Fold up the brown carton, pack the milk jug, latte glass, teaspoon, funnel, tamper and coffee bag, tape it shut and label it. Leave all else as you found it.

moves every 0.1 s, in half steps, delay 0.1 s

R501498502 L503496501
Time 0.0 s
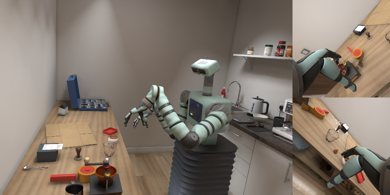C513 R505645625500600500403500477081t513490603i518589604m503590605e573657636 L496601514500600500597500523081t513510603i518411604m503410605e564604486

Re497502509
Re493502522
hold
L502498503
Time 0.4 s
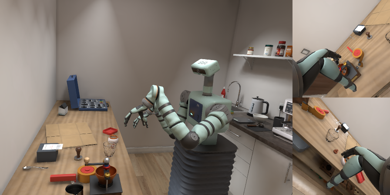C513 R505645625500600500403500477081t513490603i518589604m503590605e572657639 L496601514500600500597500523081t513510603i518411604m503410605e564604486

hold
hold
hold
B501498500
B503493501
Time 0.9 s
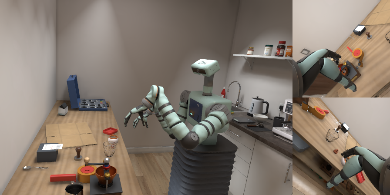C513 R505645625500600500403500477081t513490603i518589604m503590605e572657639 L496601514500600500597500523081t513510603i518411604m503410605e564604486

L501496504 B505487501
B508480501
B510474502
B513469503
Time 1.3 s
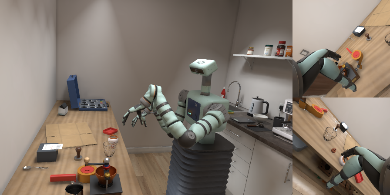C513 R500645632500600500403500477081t513490603i518589604m503590605e567657647 L491601521500600500597500524081t513510603i518411604m503410605e559604494

B515463503
B517458503
B518454504
B520449504
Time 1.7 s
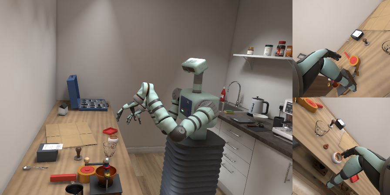C513 R488645647500600500403500475081t513490603i518589604m503590605e555657662 L480601535500600500597500525081t513510603i518411604m503410605e549604509

B522445504
B524442504
B524440505
B525438505
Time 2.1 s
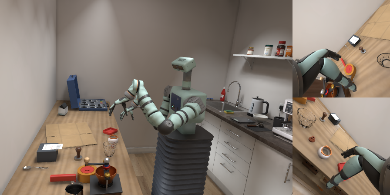C513 R471645668500600500403500474081t513490603i518589604m503590605e538657684 L465601557500600500597500526081t513510603i518411604m503410605e534604531

B526436505
B527435505
B526435505
B526435505
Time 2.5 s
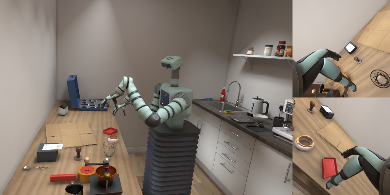C513 R451645691500600500404500473081t513490603i518589604m503590605e518657708 L447601580500600500596500527081t513510603i518411604m503410605e517604555

B526435505
B526437505
R503496501 B525439505
B523442505
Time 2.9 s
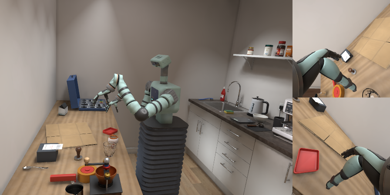C513 R432645714500600500404500471081t513490603i518589604m503590605e499657731 L430601602500600500596500529081t513510603i518411604m503410605e500604578

B522445504
B521449504
B519453504
B517458503
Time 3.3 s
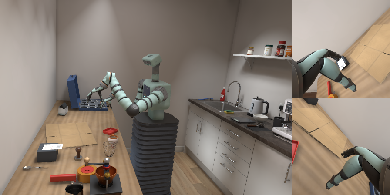C513 R418645730500600500405500470081t513490603i518589604m503590605e486657746 L417601619500600500595500530081t513510603i518411604m503410605e489604593

B515463503
B512468503
B510474502
B508480501
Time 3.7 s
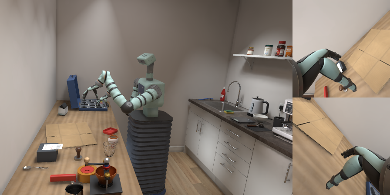C513 R406645743500600500405500469081t513490603i518589604m503590605e472657762 L406601632500600500595500531081t513510603i518411604m503410605e477604609

B506486501
B503492501
hold
hold
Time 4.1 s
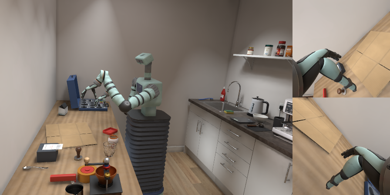C513 R403645746500600500405500469081t513490603i518589604m503590605e469657765 L403601635500600500595500531081t513510603i518411604m503410605e474604612

hold
L503502501
Re493504486 L499508503e497512502
L498508504e496512501
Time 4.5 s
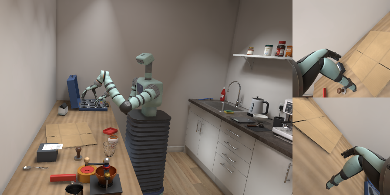C513 R404645746500600500405500469081t513490603i518589604m503590605e469658764 L404602634500600500595500531081t513510603i518411604m503410605e474606612

hold
hold
hold
hold
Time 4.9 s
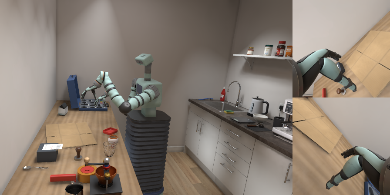C513 R403645746500600500405500469081t513490603i518589604m503590605e469658762 L403603634500600500595500531081t513510603i518411604m503410605e474606612

L504496502
Rt500501501i500499501m500498500 L501498502
R494498499501488502500t500507501i500493501m500493500e481502522 L494522480497496499500
R487496495502472503500t500511501i500488501m500488500e464504554 L487552456497492499500
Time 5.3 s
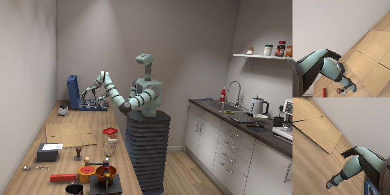C513 R403645746500600501406500465081t513492604i518586605m503587605e467658765 L403605632500600499595500532081t513510603i518411604m503410605e475608612

R481496494502464503500t500507501i500490500m500488500e458498573 L482566445497492499500
R481496494501464504500t500505500i500494499m500495500e456492581 L482566442496492501500
R484496494501464504500t500505500i500500499m500496500e455486587 L482568442496490501500
R484496494502464503500i500499500e460482569 L482568442496490501500
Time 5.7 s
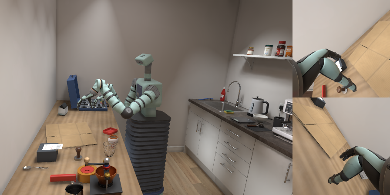C513 R399645744497600502417499444064t513500605i518575606m503577605e460658777 L399619621501600498593500538081t513510603i518411604m503410605e478616614

R481494494499464503500t500506501i500496500m500497500 L483566439493490500500
R481496494499464503500t500501500i500500499m500499500 L483568439493490500500
R482496491499464503500t500506500i500498500m500498500 L481568440496490501500
R480496492499464503500t501515499i500492500m500495499 L482566442497490502500
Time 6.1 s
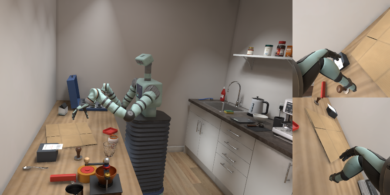C513 R394645742494600502439498421056t513506605i518574605m503574605e451653787 L394636605502600494589500546081t513510603i518411604m503410605e482622614

R479496495501464504500t500499500i500501500m500501500e476488497 L490542461
R478494493499464503500i500503500m500502500e475486493 L498512487
R480494492498464504500e474484494
R478496493498464504500e474482494 L502496503
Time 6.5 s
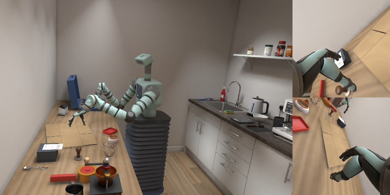C513 R389644740492600500460497408054t513507605i518574605m503574605e447651787 L393642600502600494588502548081t513510603i518411604m503410605e483623614

R477496491497466502500e470480492
R474494491497466502500e467478491
R473496492497464502500e466476489 L501498502499500498500
R472496490496464501500e467474487
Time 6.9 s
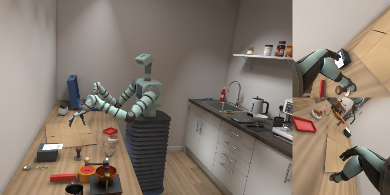C513 R382644737491599495491494401057t513505605i518574605m503574605e438645785 L393642600502600493588502548081t513510603i518411604m503410605e483623614

R472494490494466502500e467470484
R469494490491466501500e466468482
R465494488488466501500e463464477
R462494487487468502500e460460474 L503496501
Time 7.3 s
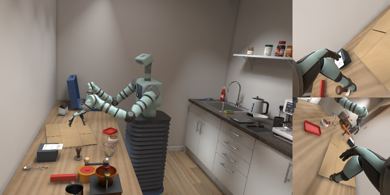C513 R375643734494599486518487402057t513505605i518574605m503574605e431638782 L393642600502600493588501548081t513510603i518411604m503410605e483623614

R457494486484470501500e458452471
R452492482481472501500e455440466
R446492481477478501500e454432461
R442492479472484505500
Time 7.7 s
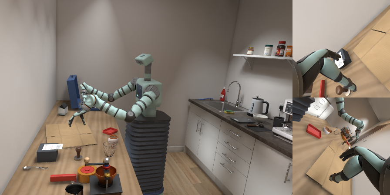C513 R363643730499595470538472412057t513505605i518574605m503574605e421625774 L393642600502600493588501548081t513510603i518411604m503410605e483623614

R444492475470494509500
R449490475470506513500
R460488477472516516500
R473486478476522519500
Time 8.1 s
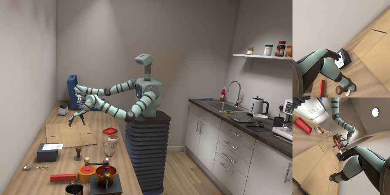C513 R351641723491585448540455420057t513505605i518574605m503574605e415613771 L393642600502600493588501548081t513510603i518411604m503410605e483623614

R494486480481526518500
R515484483484528519500
R518488490489518512500
hold
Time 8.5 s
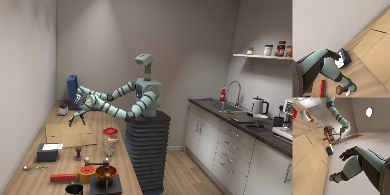C513 R351638718472576442532450419057t513505605i518574605m503574605e424628769 L393642600502600493588501548081t513510603i518411604m503410605e483623614

R503498501498502501500
hold
hold
R504496502
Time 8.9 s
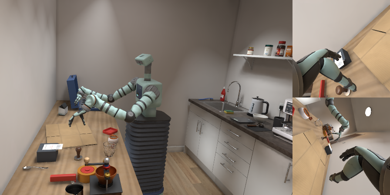C513 R351638718471576441531450419057t513505605i518574605m503574605e424629769 L393642600502600493588501548081t513510603i518411604m503410605e483623614

hold
L504496502
L505494504
L502492503
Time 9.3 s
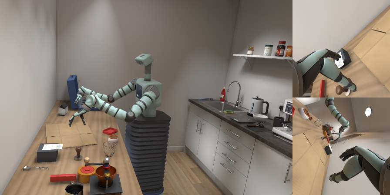C513 R351638718471576441532450419057t513505605i518574605m503574605e424629769 L393642600502600493588501548081t513510603i518411604m503410605e483623614

hold
hold
hold
R504502502 L504502502
R503514501e495516513 L504514502e497518502
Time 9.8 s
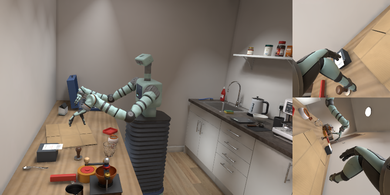C513 R351638718471576441532450419057t513505605i518574605m503574605e424629769 L393642600502600493588501548081t513510603i518411604m503410605e483623614

R501530502e491538523 L501530502e492540503
R501546502e491552523 L500544500e491554501
R500552500499500498500e493552522 L498552501e494556502
R501544502e492550517 L501546502e493552500
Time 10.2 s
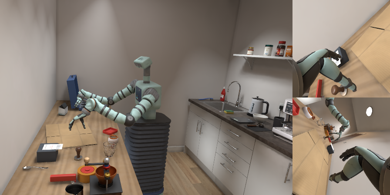C513 R351647718471576442531450419057t513505605i518574605m503574605e424637773 L393651600502600493588501548081t513510603i518411604m503410605e482631614

R504534502500500500500e493548515 L504534502500500500500e492548498
R504534502e491548516 L504534502e490548500
R503534501e490546514 L501532502e489548498
R501534502e489548515 L501534502e491548497
